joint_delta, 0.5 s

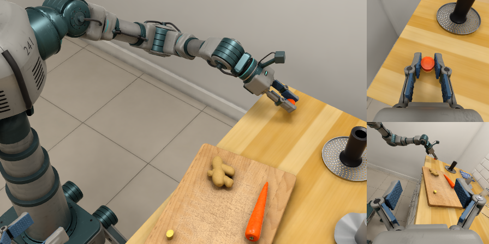R joints 37 38 1 104 -55 86 -69, 449 -203 224, -1 100 -7, 91 4 41, 96. L joints 19 51 0 110 -155 69 33, 580 493 52, 80 26 -54, 30 -95 -1, 24. Torso joints 319. Base. Camera 899 -401 952, -41 54 -73, 80 61 0

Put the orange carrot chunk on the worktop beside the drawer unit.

R501499499499499500500500 L463487505470478447498476 B500500500
